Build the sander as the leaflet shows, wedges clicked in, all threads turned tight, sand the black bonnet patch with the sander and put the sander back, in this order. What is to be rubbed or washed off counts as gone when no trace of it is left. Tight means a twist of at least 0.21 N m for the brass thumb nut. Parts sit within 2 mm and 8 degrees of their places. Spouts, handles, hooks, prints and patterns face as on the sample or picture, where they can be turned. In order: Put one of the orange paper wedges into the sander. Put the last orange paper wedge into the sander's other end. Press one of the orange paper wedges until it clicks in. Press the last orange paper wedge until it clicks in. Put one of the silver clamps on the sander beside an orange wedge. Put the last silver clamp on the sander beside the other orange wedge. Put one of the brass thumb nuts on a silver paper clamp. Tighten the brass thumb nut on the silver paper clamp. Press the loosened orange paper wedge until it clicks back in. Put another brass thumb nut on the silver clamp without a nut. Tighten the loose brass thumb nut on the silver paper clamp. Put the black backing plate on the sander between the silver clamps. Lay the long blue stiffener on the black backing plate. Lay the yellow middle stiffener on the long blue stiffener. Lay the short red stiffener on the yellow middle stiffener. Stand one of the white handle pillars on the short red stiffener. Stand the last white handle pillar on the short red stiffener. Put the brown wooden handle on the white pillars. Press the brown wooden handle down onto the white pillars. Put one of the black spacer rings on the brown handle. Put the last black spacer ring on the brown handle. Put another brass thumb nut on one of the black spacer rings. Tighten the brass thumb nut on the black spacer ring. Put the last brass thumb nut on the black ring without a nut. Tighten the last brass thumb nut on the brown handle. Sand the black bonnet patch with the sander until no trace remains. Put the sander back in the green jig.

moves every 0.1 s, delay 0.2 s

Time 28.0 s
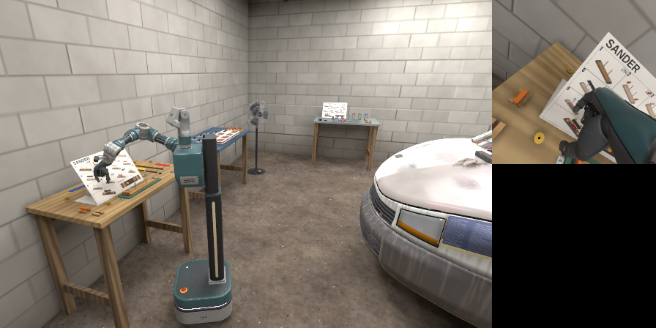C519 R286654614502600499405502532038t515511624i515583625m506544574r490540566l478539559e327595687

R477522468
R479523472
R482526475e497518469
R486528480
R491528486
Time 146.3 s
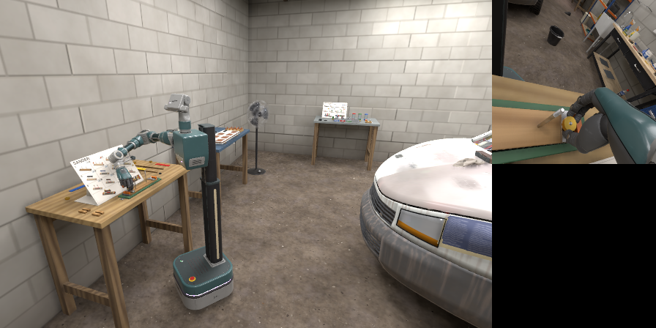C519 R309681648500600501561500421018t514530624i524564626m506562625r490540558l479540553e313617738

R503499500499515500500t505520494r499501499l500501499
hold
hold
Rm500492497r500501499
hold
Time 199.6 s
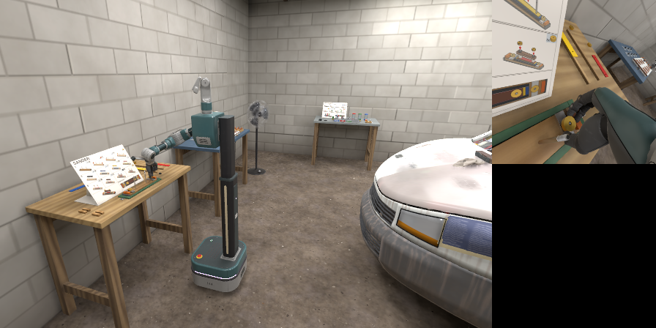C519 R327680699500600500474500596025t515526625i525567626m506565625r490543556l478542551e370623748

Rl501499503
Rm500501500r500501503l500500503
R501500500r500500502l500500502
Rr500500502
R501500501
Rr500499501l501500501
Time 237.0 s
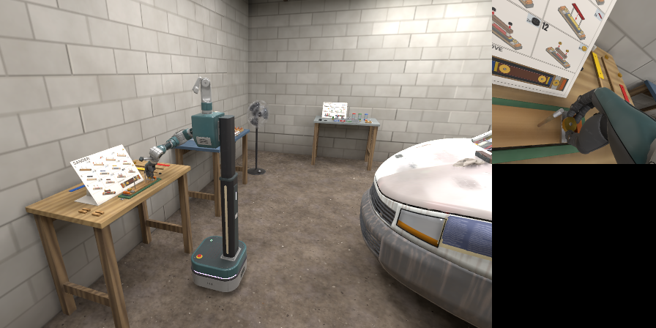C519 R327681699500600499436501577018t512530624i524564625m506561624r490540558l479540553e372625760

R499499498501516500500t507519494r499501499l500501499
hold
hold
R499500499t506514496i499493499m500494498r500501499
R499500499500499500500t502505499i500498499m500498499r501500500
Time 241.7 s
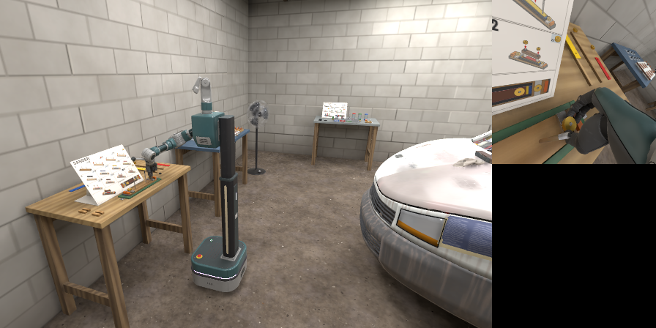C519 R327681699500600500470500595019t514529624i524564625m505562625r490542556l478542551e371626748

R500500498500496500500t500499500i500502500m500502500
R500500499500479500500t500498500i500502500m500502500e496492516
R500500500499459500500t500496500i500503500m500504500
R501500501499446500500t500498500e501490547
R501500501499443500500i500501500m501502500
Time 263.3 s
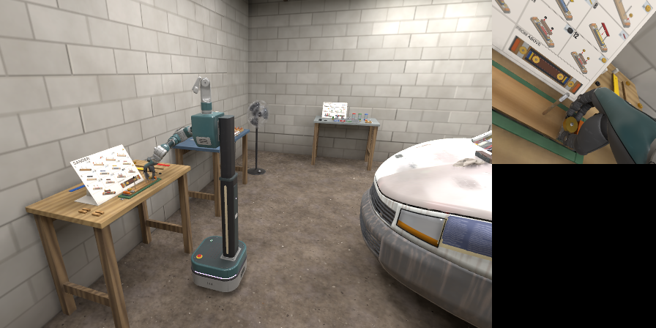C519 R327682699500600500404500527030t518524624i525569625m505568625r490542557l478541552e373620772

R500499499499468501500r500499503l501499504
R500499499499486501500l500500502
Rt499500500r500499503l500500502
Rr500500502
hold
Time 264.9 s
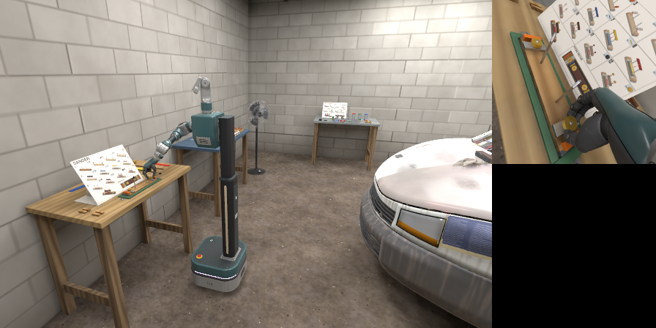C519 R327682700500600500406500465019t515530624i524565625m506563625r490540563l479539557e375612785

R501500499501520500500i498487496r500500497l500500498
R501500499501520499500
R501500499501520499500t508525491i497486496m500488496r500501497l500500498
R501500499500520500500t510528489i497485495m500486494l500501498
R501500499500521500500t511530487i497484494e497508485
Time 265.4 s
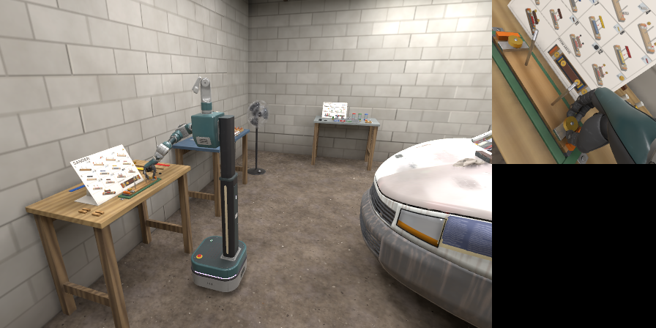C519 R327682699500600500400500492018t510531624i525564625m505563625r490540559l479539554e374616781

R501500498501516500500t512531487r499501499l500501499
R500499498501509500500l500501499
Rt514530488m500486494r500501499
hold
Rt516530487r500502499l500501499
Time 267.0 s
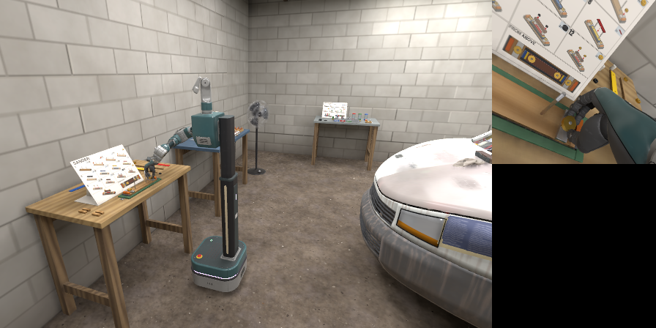C519 R327682700500600499408500540014t509532623i525564625m506558623r490543556l478542551e373622770

Rm500501500
Rt501498500i500502500m500502500
Rt502498500i500502500m500502500
Rt503494500i500505500m500506500r500499501l500499501
Rt504492501i499508500m500510501r500499502l501497503
Rt504494501i499505500m501511501r500498506l500499504
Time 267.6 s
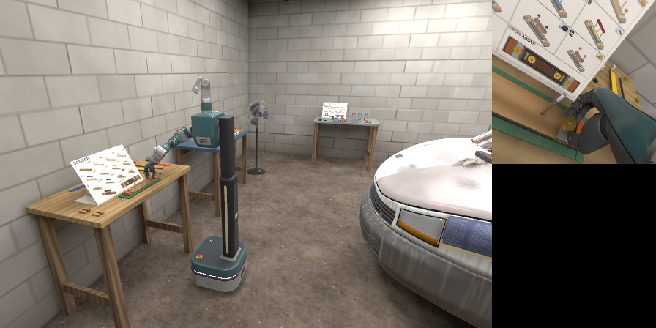C519 R327682700500600499409500541020t509529623i525567626m505562624r490543556l478542551e373622769

Rt503497501i499500500m501507501r500499504l501498504
Rm501501501r500499506l501499505
R501500500t501500500r500499505
Rt501500500r500499503l500501503
Rr500500502l500500502
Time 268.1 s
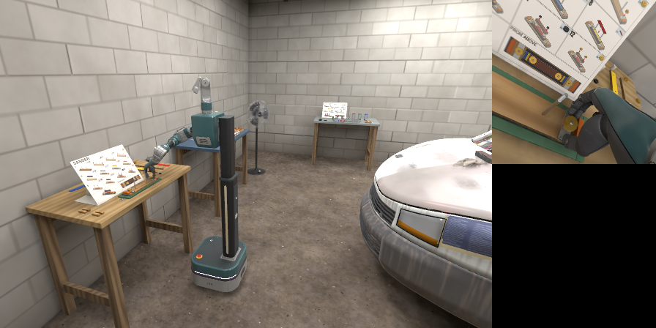C519 R327682699500600499409500540035t514522624i524571626m507572625r490541563l479539557e373622769

R501498499r500500501
R501490499
R500479499e495488502
R500467500e493483503
R500458500e492479503
R501454500e492478503
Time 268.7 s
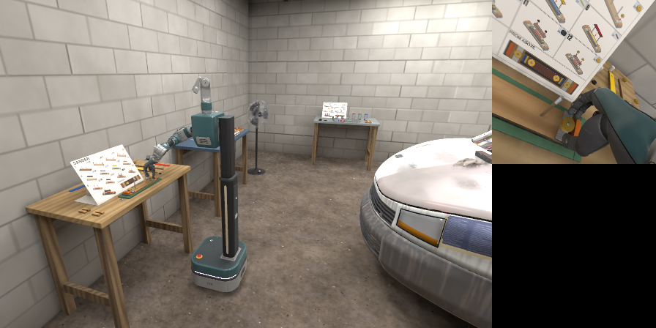C519 R327678699500600499409500540034t515522624i524571626m507572626r490540566l479539560e372621769

R501456499
R501466499
R501476499
R501488499
R501495499
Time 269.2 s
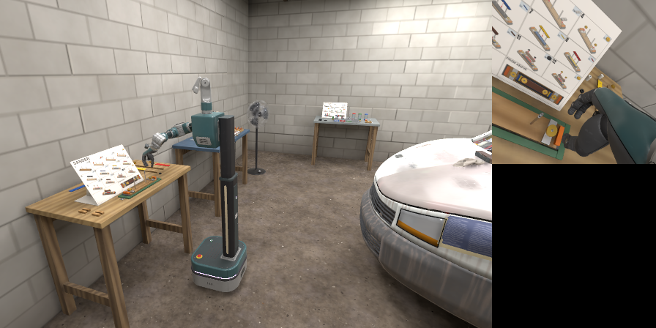C519 R327658699500600499409500541034t515522624i524571626m507572626r490540566l479539560e369611771

hold
hold
hold
R509497496
R518493493501500500500e498497497
R529488490e494486494
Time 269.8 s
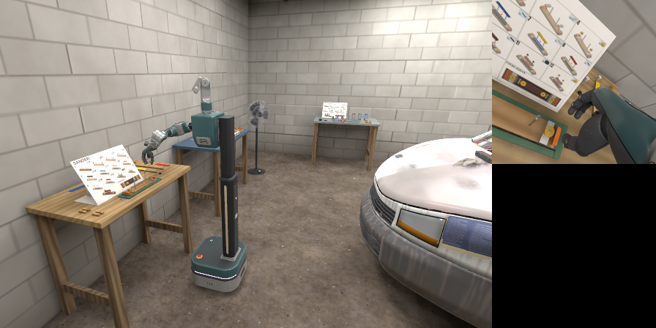C519 R327654699500600499409500541034t515522624i524571626m507572626r490540566l479539560e368610771

R535484488502500499500e490473490
R541482486503500498500e488464484
R543482485504500498500e489466478
R541483486504500499500e491473478
R537485487503500499500e493476478
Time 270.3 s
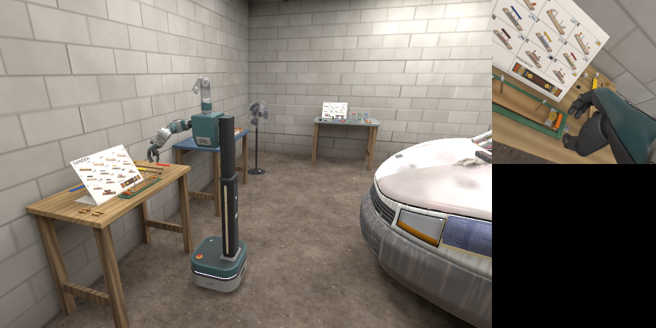C519 R341648695501600501409500541034t515522624i524571626m507572626r490540566l479539560e365601767

R529488491e495481485
R520492494e497483490
R511496497
hold
hold
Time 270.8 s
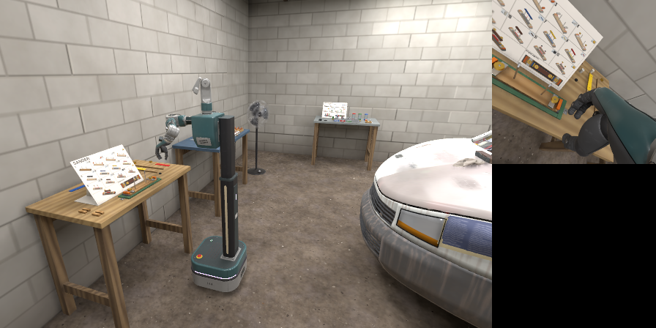C519 R357642690502600505409500541034t515522624i524571626m507572626r490540566l479539560e362590757

R501500499
hold
B502501503
B508503511
B517506523
B526509536
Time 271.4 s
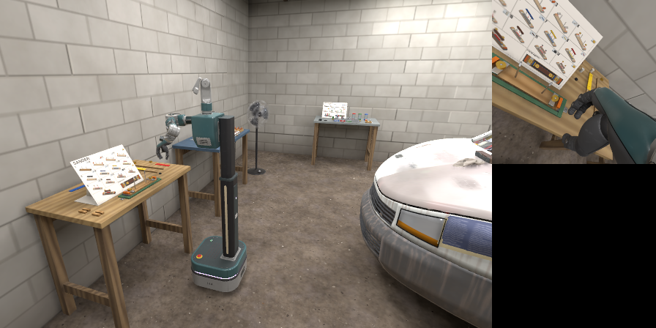C519 R358641689502600505408500540034t515522624i524571626m507572626r490540566l479539560e361589757

B534513547
B541516557
B546518564
B550520571
B552521574
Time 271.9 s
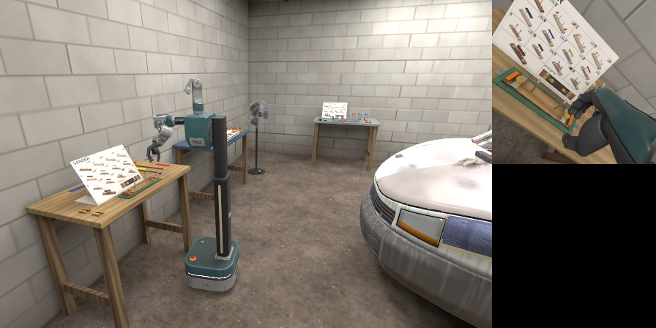C519 R344641675501600505404500526034t515522624i524571626m507572626r490540566l479539560e341589744

B553522576
B552522575
B551521572
B547519567
B542517559
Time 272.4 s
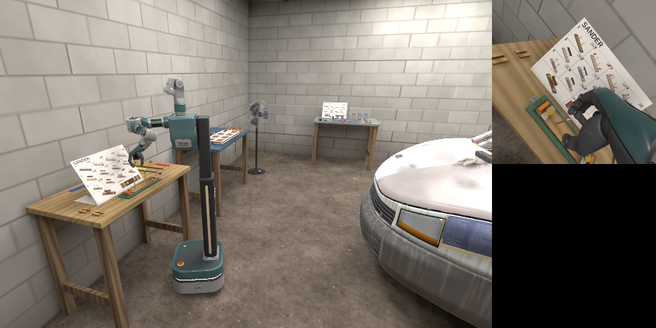C519 R326642645500600505400500501034t515522624i524571626m507572626r490540566l479539560e306589712

B535514550
B528511540
B520507529
B511504516
hold
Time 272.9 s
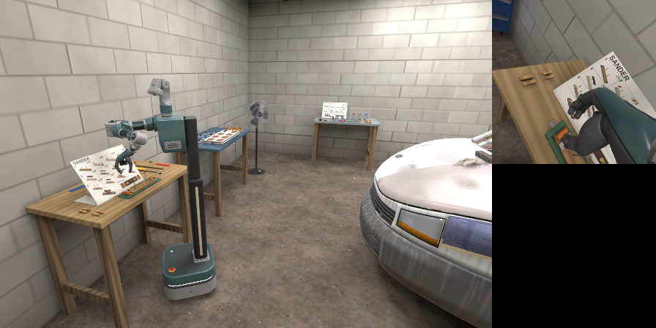C519 R319642622499600506402500482034t515522624i524571626m507572626r490540566l479539560e286589681

hold
hold
hold
hold
hold
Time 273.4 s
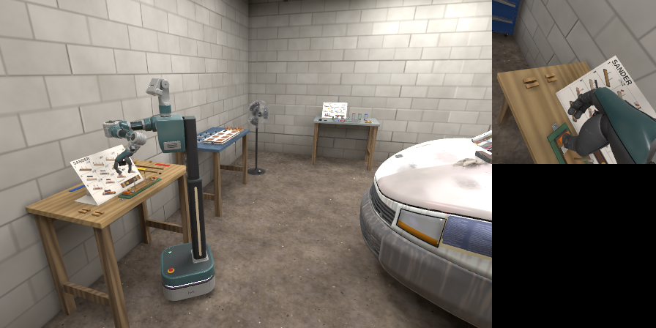C519 R319641620499600505402500481034t515522624i524571626m507572626r490540566l479539560e283589677

hold
hold
R496497506500496500500t500498500i500503500m500502500
R490493512500491500500t500492500i500508500m500508500
R482489519500486500500t500487500i500513500m500513500e484477538
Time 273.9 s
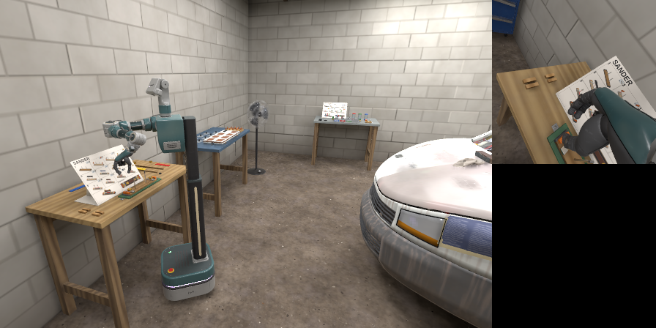C519 R319641620499600505402500481034t515522624i524571626m507572626r490540566l479539560e283589677

R479486523500482500500t500488500i500512500m500512500e482475549
R477485526500480500500e482479560
R477484527499479500500
R476486527500479500500
R476484526500479500500
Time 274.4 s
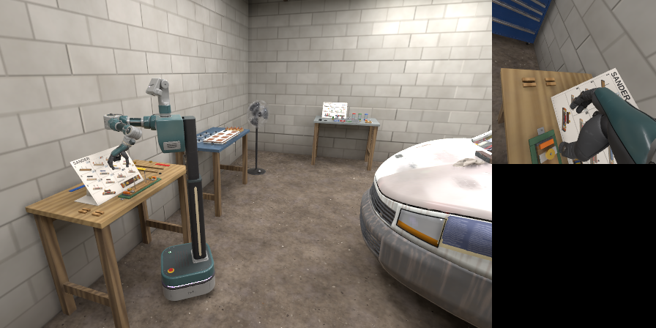C519 R309636630498600505411500454063t515508624i524586626m507586626r490540566l479539560e276580696

R476485526500479500500
R476485526500479500500
R476484525500479500500e513497570
R476485525500479500500e518497566
R476485525500479500500
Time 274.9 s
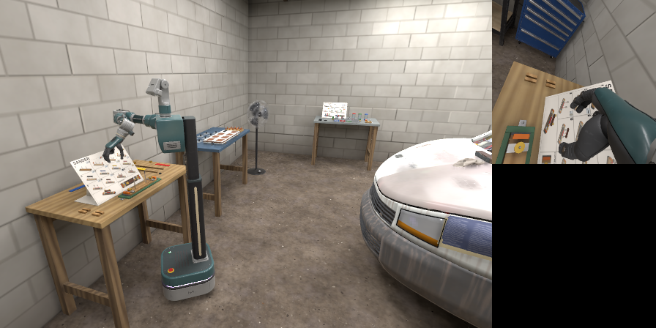C519 R296628644496600504433500426064t515508624i524586626m507586626r490540566l479539560e275577731

R476485526500479500500
R476484525500479500500
R476484525500479500500
R476484525499479500500
R476485525499478500500
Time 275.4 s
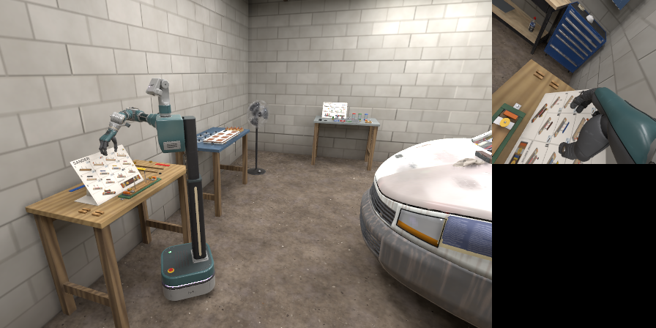C519 R283620657495600502464500407064t515508624i524586626m507586626r490540566l479539560e285577759

R476485526500478500500
R476484526500478500500
R476484525500479500500
R476484525500479501500e503499503
R476485525500478501500
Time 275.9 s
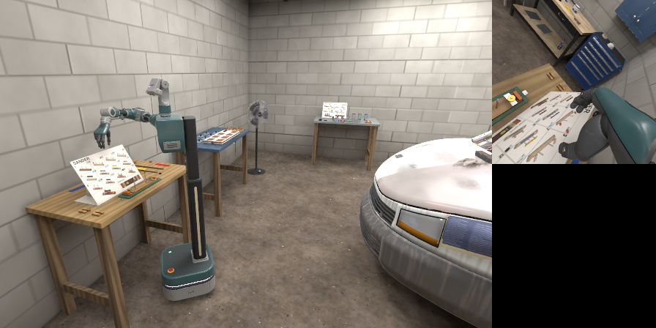C519 R270613671495600499500499400064t515508624i524586626m507586626r490540566l479539560e293580771

R476485526500478501500
R476485526500479500500
R476484526501479501500
R476486525501479501500
R476491523500479501500
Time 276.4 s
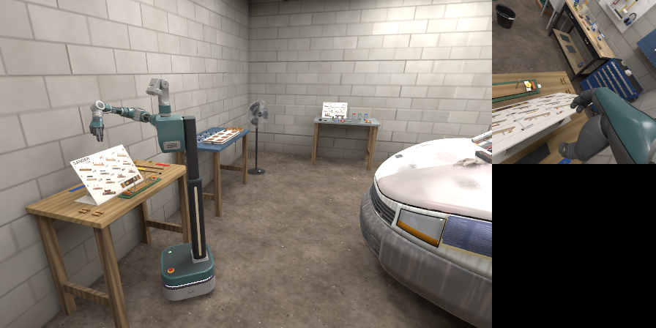C519 R258605684496600497535499406064t515508624i524586626m507586626r490540566l479539560e293580770

R479512519500482500500
R484533513501487500500e494510493
R491549505501493500500e499514499
R496553499
R500552496
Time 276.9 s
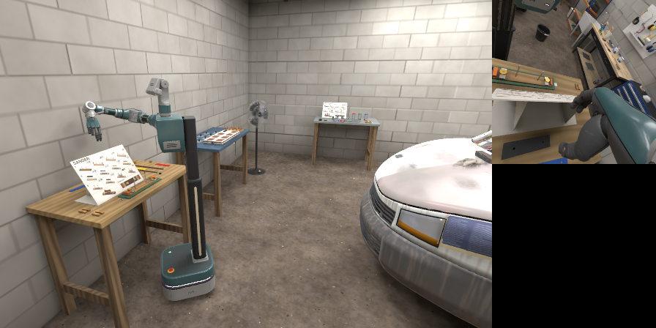C519 R247610694496600497561500421064t515508624i524586626m507586626r490540566l479539560e288582765

R501544496
R501539496
R500536497
R499536497500498500500e499512496
R499537498500495500500e498512494
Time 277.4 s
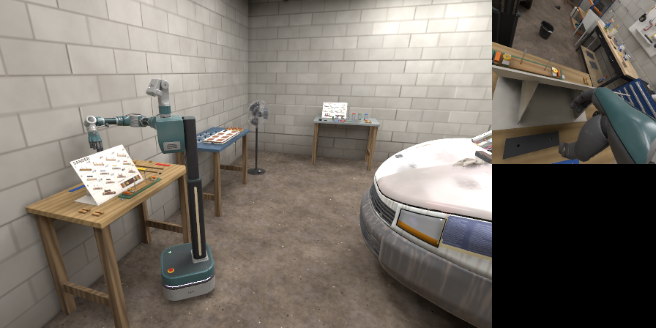C519 R246634692496600497562500421064t515508624i524586626m507586626r490540566l479539560e289591766

R498539498500492501500e495512490
R496541499500489501500
R495542500500487501500
R495544500500486500500
R495542500500487500500
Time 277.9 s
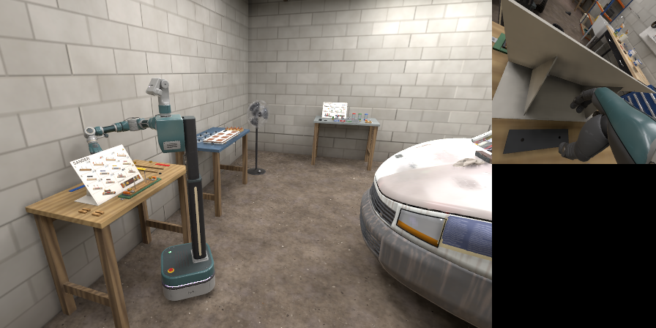C519 R244654692496600496571500430064t515508624i524586626m507586626r490540566l479539560e287597762

R495538499500488500500
R497534499500489501500e493512479
R498531500500490501500
R498525500500492501500
R498519499500494500500
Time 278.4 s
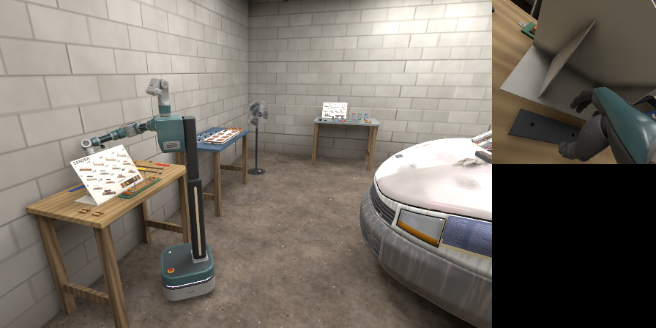C519 R241674692497600495585500447064t515508624i524586626m507586626r490540566l479539560e283606751

R499510499
hold
hold
hold
hold
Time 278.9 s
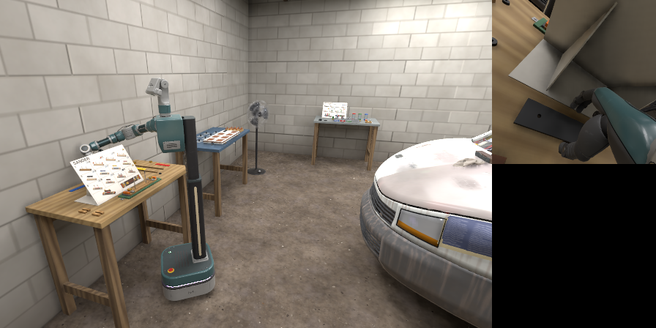C519 R240681692498600495588500453064t515508624i524586626m507586626r490540566l479539560e282609746

hold
hold
R502498500
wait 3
R503508499500499500500
R505517499
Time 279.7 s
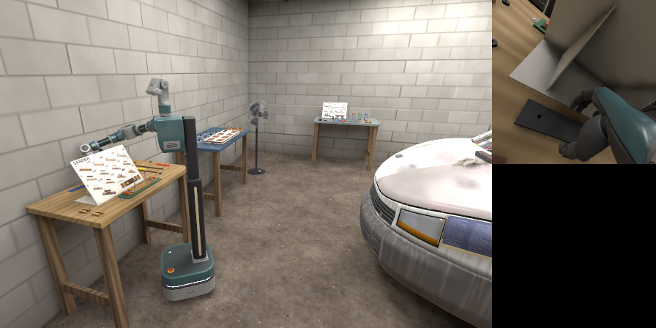C519 R240680693498600495588500453064t515508624i524586626m507586626r490540566l479539560e282609746

R505520499
R503516499
R502513499500500501500
R502510499
R502506499
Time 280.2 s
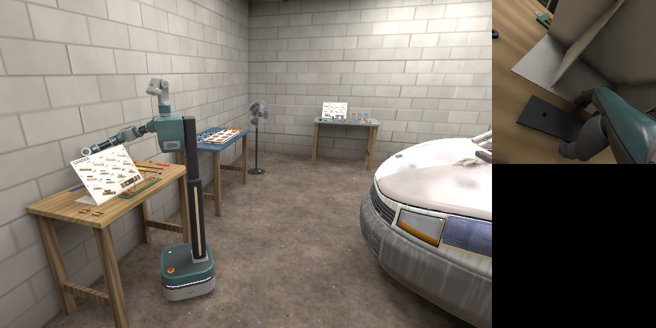C519 R241688692498600495588500453064t515508624i524586626m507586626r490540566l479539560e282613744

Ri499500500
hold
Rt501500500
hold
R502503500
R502502500
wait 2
Rt501506500i500495500m500495500
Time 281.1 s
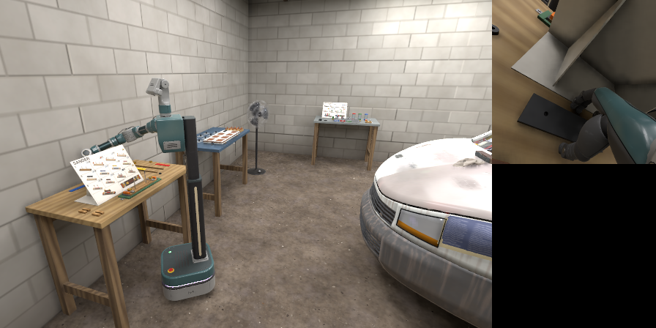C519 R241689692497600495589500454064t515507624i524586625m507586626r490540566l479539560e283614744

hold
Rm500495500
Rt500505500i500495500m500495500
Rt500505500m500495500
Rt500505500i500495500m500494500
Rt500505500i500495500m500494500
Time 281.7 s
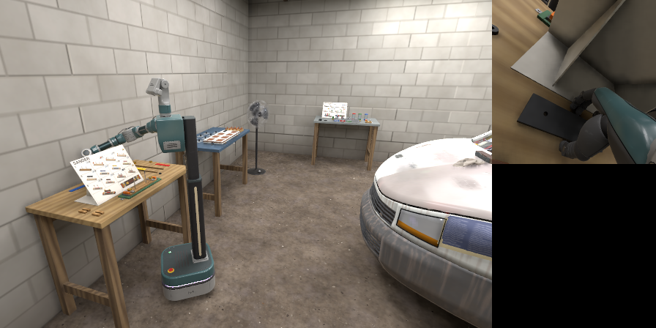C519 R241689692497600495588500453057t515510624i524584625m507580626r490540566l479539560e283614744

Rt501500500m500499499
Ri499495500
R501502500i499495500
Rt500501500
Ri500495500
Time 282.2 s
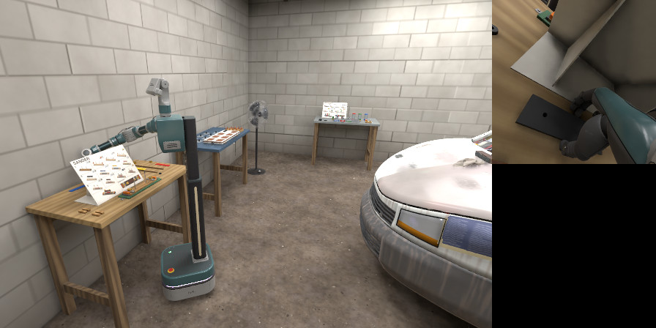C519 R241689692497600495588500453053t515511624i524582625m507577625r490540566l479539560e283614744

Ri500495500
Ri500495500
Ri500495500
Ri500495500
hold
Ri500494499
hold
Ri500495500
Ri500496500
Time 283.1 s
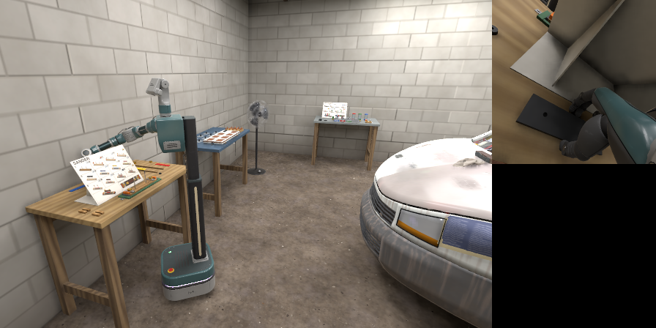C519 R241689692498600495588500453051t515511624i524577626m507577625r490540566l479539560e283614743

hold
Rt500503500i499500500
Rt500507500i499498500m499498500r500500499l500500499
Rt501512499i499495499m499496499r500500497l501500497
hold
Rt501511499i500493499m500495499r500500497l501501497
Rm500495499r500500497l501501497
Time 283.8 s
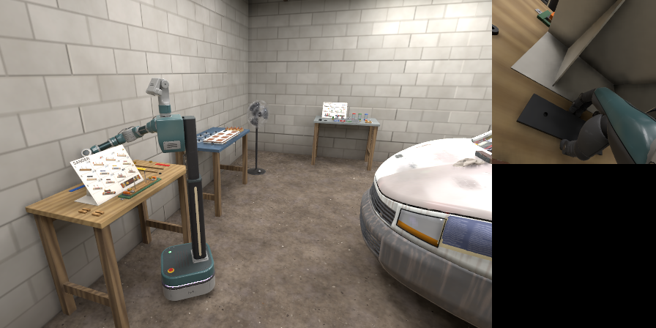C519 R241689692497600495588500453047t515513624i524574625m506576625r490540565l479539558e283614744

Rr500500497
Rr500500497l500500498
hold
R502500500t500511499r500501497l500500498
R502491501
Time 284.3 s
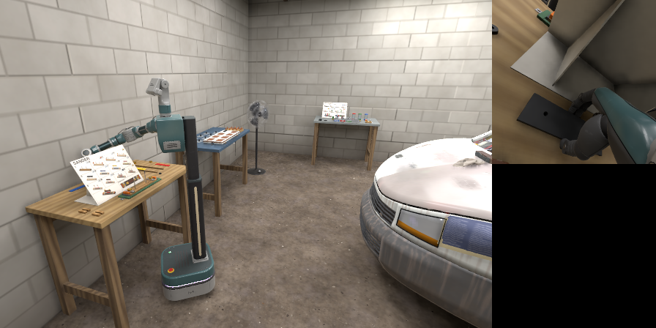C519 R241689692497600495588500453046t515513624i524574625m506576625r490540559l479540554e283614744

R502480500e498489506
R503470500500501500500r499501499l500501499e498484510
R504466499500504500500
R505464500500507500500
R505461499500510500500r500501499l500501499
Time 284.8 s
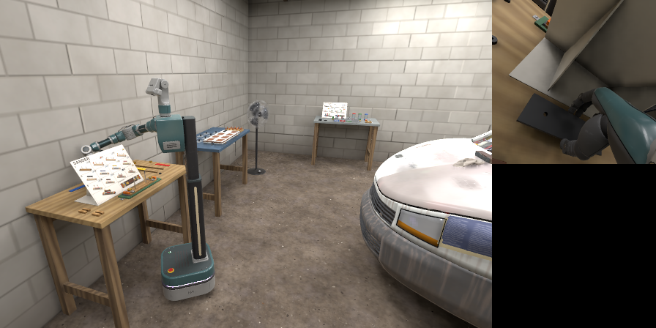C519 R241681692497600495588500453046t515513624i524573625m506576625r490541557l479540552e282610746

R506458499500512500500
R507456499500514500500e506481521
R507455500500514500500
R507455500500514499500
R507458499500512499500
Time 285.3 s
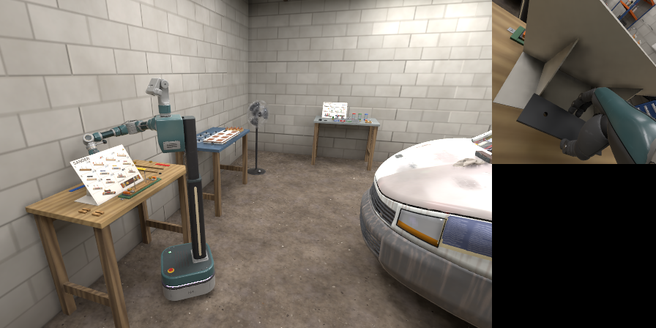C519 R244661692496600496577500436046t515513624i524573625m506576625r490542556l478542551e285602757

R506461499500511500500
R505463499500508500500
R504463500500506500500e503485507
R504463501
R503463502
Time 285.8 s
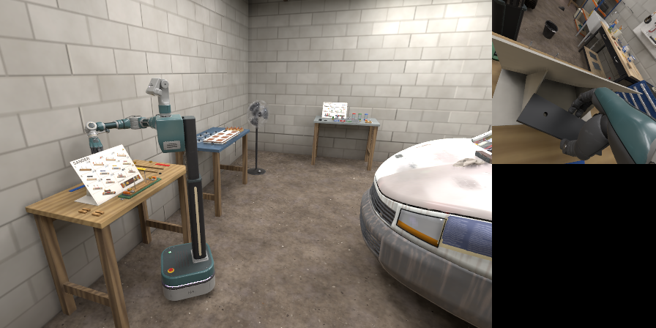C519 R246641692496600496564500423046t515513624i524573625m506576625r490542556l478542551e289595765

R503458502
R503453502
R503446502
R506444502e498478496
R516447499501498500500e500478498
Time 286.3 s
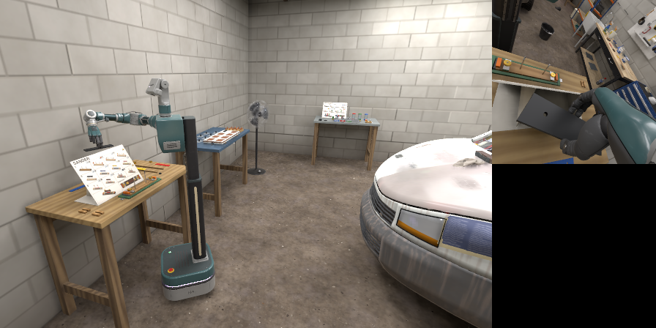C519 R247620694496600496562500422046t515513624i524573625m506576625r490542556l478542551e289588766

R528455496501497500500e503481502
R542470490500496500500
R552486487500495500500
R558497484500494500500
R559500484500494499500
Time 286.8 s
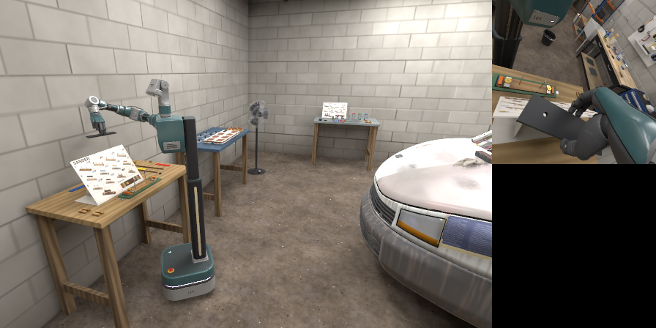C519 R259599692495600496566500425046t515513624i524573625m506576625r490542556l478542551e290578767

R558500483500494499500e506499508
R558502483500494499500e504498505
R557507483500494500500e502499502
R555514484500493500500e500504501
R549526486500493499500e500507502
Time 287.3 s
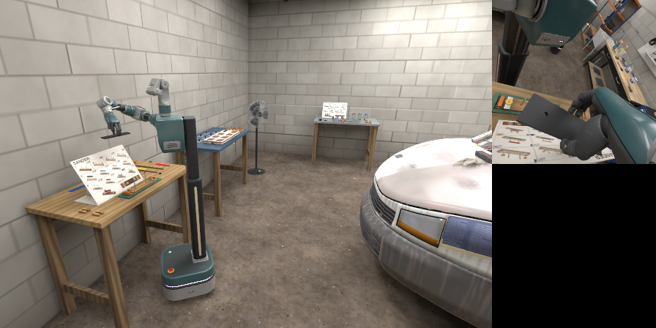C519 R287599684496600496573501432046t515513624i524573625m506576625r490542556l478542551e293578771

R542537488499494499500
R535547490499494499500
R530550491500494500500
R527552491500494500500
R527552491500494500500e495520494
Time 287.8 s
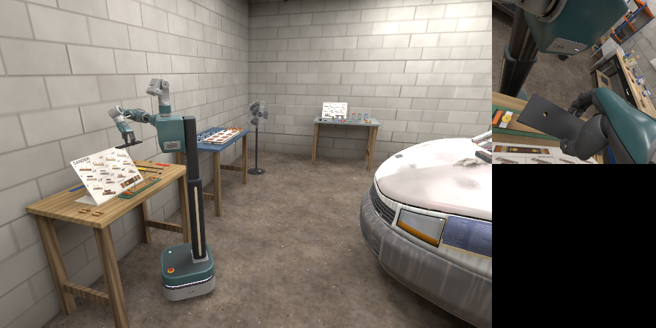C519 R308616678496600496580500441046t515513624i524573625m506576625r490542556l478542551e293582770

R527552492499494499500e496519492
R527551493499494500500e496523491
R525549493499494500500e496526489
R523547493500495500500e495525488
R515537495500496500500
